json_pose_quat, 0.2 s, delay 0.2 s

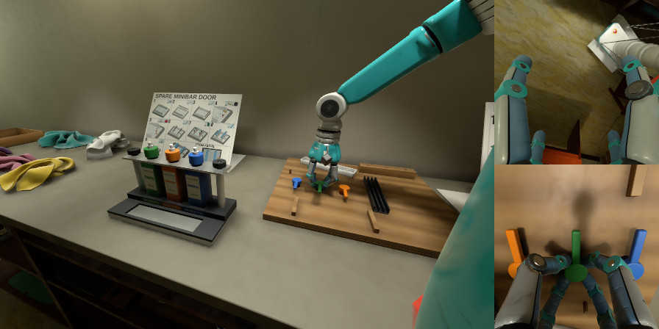R 338 -569 839, 0 0 -100, 94 -34 0, 21, tips 0 -18 123, 17 0 123, 0 17 123, -18 0 123. L 347 300 1218, 0 0 -100, 0 -100 0, 126, tips 0 73 123, 73 0 123, 0 -73 123, -73 0 123. Base. Head -46 23. Camera 141 -66 1110, 64 -66 -39, -72 -70 0
{"right": {"position": [0.338, -0.569, 0.839], "rotation": [0.001, 0.819, 0.573, 0.000], "gripper": 0.021, "thumb": [0.000, -0.018, 0.123], "index": [0.017, 0.000, 0.123], "middle": [0.000, 0.017, 0.123], "ring": [-0.018, 0.000, 0.123]}, "left": {"position": [0.347, 0.300, 1.218], "rotation": [0.000, 1.000, -0.001, -0.002], "gripper": 0.126, "thumb": [0.000, 0.073, 0.123], "index": [0.073, 0.000, 0.123], "middle": [0.000, -0.073, 0.123], "ring": [-0.073, 0.000, 0.123]}, "base": [0.000, 0.000, 0.000], "head": [-0.797, 0.404]}

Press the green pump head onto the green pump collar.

{"right": {"position": [0.337, -0.571, 0.839], "gripper": 0.006, "thumb": [0.000, -0.001, 0.114], "index": [-0.009, 0.000, 0.108], "middle": [0.001, -0.008, 0.108], "ring": [0.005, 0.000, 0.109]}, "head": [-0.794, 0.403]}
